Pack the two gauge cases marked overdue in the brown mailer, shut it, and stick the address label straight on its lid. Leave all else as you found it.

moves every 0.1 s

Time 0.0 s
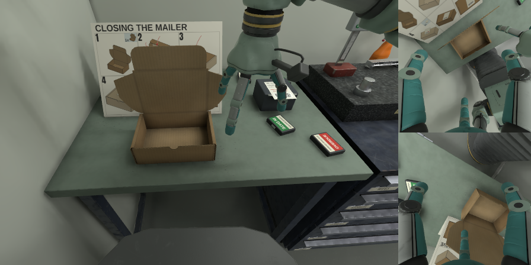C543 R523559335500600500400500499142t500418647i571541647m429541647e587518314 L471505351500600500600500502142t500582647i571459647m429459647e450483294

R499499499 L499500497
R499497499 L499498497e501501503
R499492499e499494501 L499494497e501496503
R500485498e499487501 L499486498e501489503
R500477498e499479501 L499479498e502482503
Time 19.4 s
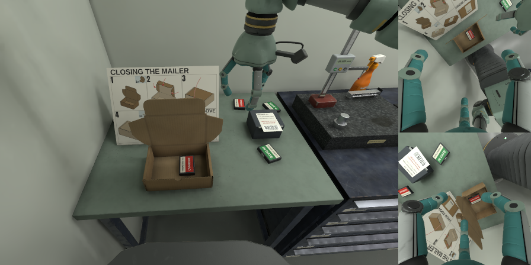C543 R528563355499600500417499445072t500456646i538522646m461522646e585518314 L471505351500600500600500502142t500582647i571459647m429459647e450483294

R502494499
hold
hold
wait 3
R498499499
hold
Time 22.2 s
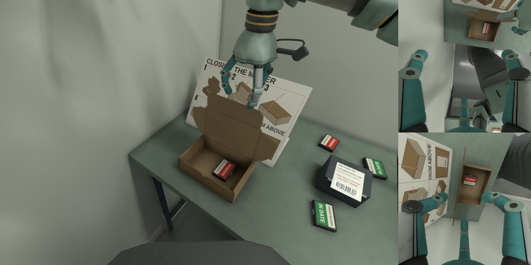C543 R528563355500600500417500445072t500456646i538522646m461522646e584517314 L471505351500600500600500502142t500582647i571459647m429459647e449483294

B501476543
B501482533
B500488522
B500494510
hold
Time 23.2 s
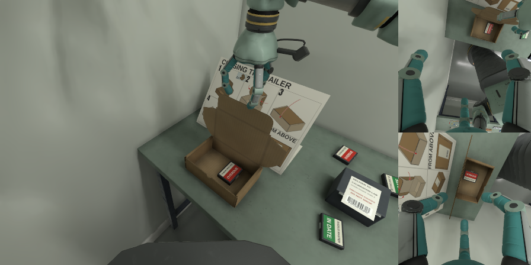C543 R529563355500600500417500445073t500455646i538522646m461522646e585517314 L471505351500600500600500502142t500582647i571459647m429459647e450483294

R517503497500504500500
R533506495500507500500t500496500
R546509494500510500500
R557512492500512500500
R562515490500514500500
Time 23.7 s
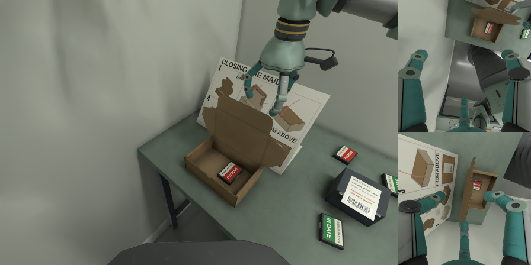C543 R543566353499600500411500454081t500451646i542524646m458524646e597520309 L471505351500600500600500502142t500582647i571459647m429459647e450483294

R564516488500514500500
R563517487500514500500
R562518486500514499500
R561521486500514499500
R559524488500514499500
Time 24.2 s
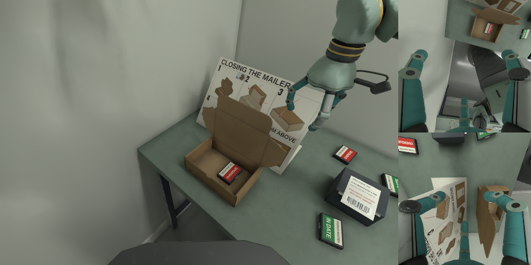C543 R574575347499600500403500476081t500451646i542524646m458524646e617528295 L471505351500600500600500502142t500582647i571459647m429459647e449483294

R559526490500514500500
R558529494500514500500
R557532498500514500500
R554535503500514499500
R552537508500514499500
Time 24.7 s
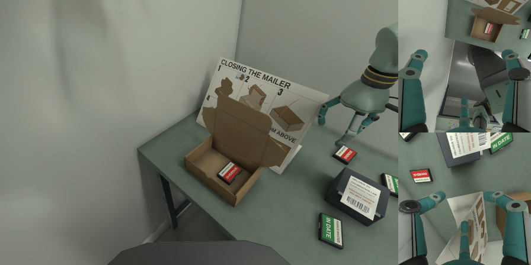C543 R597588346499600500400499495081t500451646i542524646m458524646e628537283 L471505351500600500600500502142t500582647i571459647m429459647e449483294

R550539512500514499500
R549539516500514499500
R547539519500514499500
R546539522500514500500
R545540524501514500500
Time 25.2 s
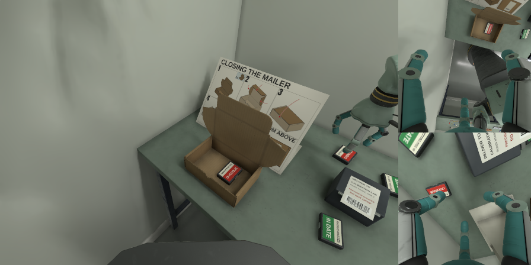C543 R620608355499600499402499519081t500451646i542524646m458524646e629546284 L471505351500600500600500502142t500582647i571459647m429459647e449483294

R544539525501514499500
R540536524501513499500
R534530523501512499500
R525522518501509499500
R515514512501506499500
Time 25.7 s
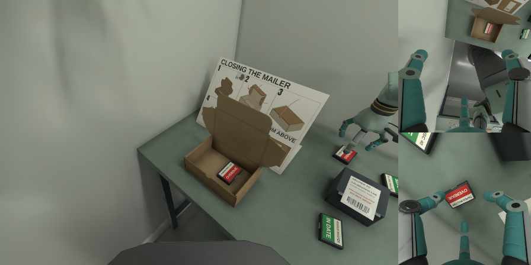C543 R636622364499600500406500535081t500451646i542524646m458524646e621554295 L471505351500600500600500502142t500582647i571459647m429459647e449483294

R507506505
hold
hold
R499498498500500500500
hold
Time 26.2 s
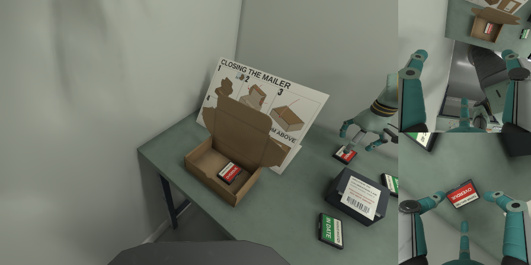C543 R638624366500600500407500537081t500451646i542524646m458524646e619555298 L471505351500600500600500502142t500582647i571459647m429459647e449483294

R498498498
R498500498
R497509497
R498519496
R498524495500501500500
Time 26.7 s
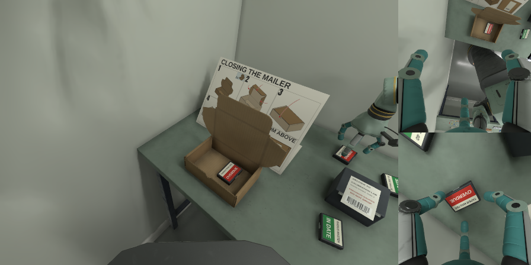C543 R638627366500600500407500537081t500451646i542524646m458524646e618557298 L471505351500600500600500502142t500582647i571459647m429459647e449483294

R498524496
R498520497
R498517498t500504500i496498500m504498500
R498511498t500512500i490494500m510494500
Rt500512500m510494500
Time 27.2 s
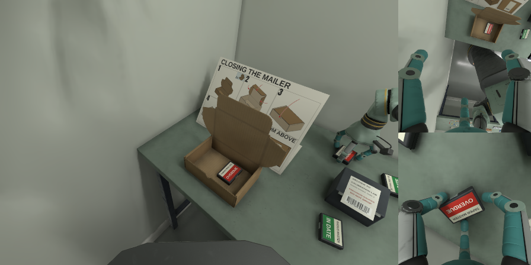C543 R638637365500600500407500538069t500458647i537521646m463521647e617562299 L471505351500600500600500502142t500582647i571459647m429459647e449483294

R498501498t500512500i490494500m510494500
Rt500501500i498499500m502499500
Rt500504498i494496498m507496498
Rt500508497i489493496m512493496
Ri489494497
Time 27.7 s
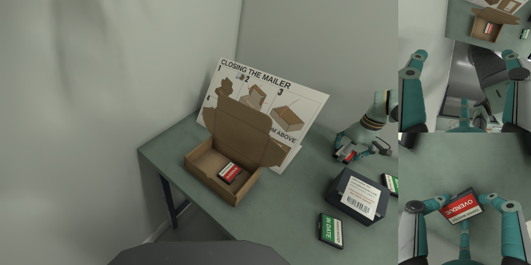C543 R638637365500600500408500538061t500461646i533519646m466520646e617563299 L471505351500600500600500502142t500582647i571459647m429459647e449483294

Rt500509498m510493497
hold
Ri491495498
hold
R498498497
R498497497
hold
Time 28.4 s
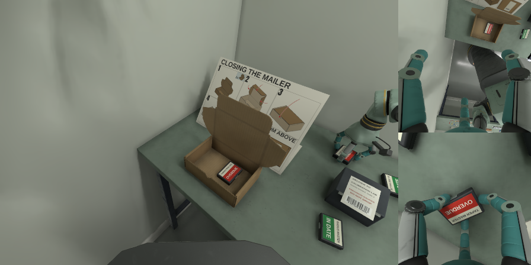C543 R638637365500600500408500538060t500461646i532519646m467520646e617563299 L471505351500600500600500502142t500582647i571459647m429459647e449483294

Rm509492497
hold
hold
R498485498
R497472497
R492459493
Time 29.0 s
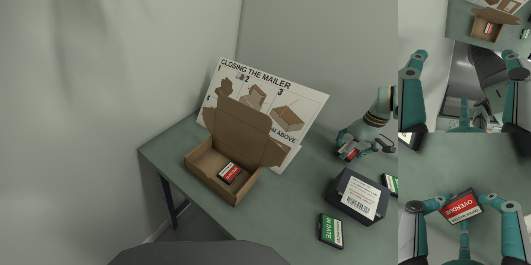C543 R637632365500600500408500538060t500461646i532519646m466519646e618561298 L471505351500600500600500502142t500582647i571459647m429459647e449483294

R484455486
R475455477
R467460470
R461466465
R458472463
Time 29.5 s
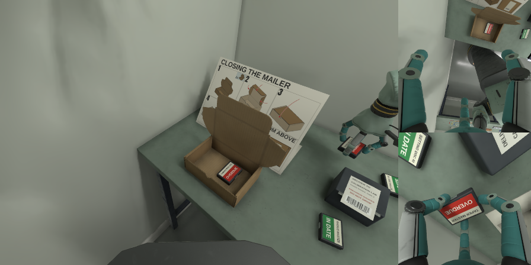C543 R625615355500600500408500538060t500461646i532519646m466519646e628551285 L471505351500600500600500502142t500582647i571459647m429459647e449483294

R456476461
R456478461i492494498m509491497
R455480460
R455481460
R455483460
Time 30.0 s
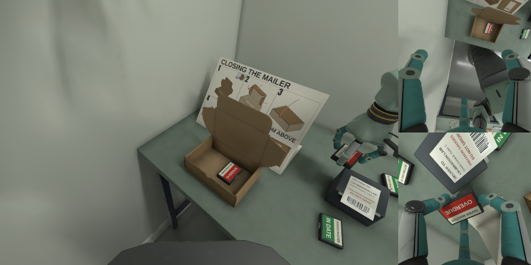C543 R607607338500600500408500538060t500461646i531518646m466519646e635548274 L471505351500600500600500502142t500582647i571459647m429459647e449483294

R455483460e504494490
R454484461
R455485462
R459486465
R464486470
